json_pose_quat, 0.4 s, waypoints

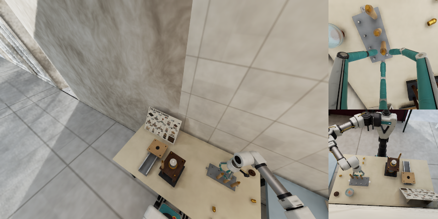R 516 -251 177, 0 0 -100, -67 75 0, 34, tips 0 -23 199, 21 12 199, -21 11 199. Base. Camera 59 31 1151, 61 36 -71, 50 -87 -1
{"arm": {"position": [0.516, -0.251, 0.177], "rotation": [0.001, -0.356, 0.934, 0.000], "gripper": 0.034, "thumb": [0.000, -0.023, 0.199], "index": [0.021, 0.012, 0.199], "middle": [-0.021, 0.011, 0.199]}, "base": [0.000, 0.000, 0.000]}

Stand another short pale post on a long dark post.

{"arm": {"position": [0.515, -0.249, 0.125], "rotation": [0.000, -0.356, 0.935, 0.000], "index": [0.020, 0.011, 0.199]}}
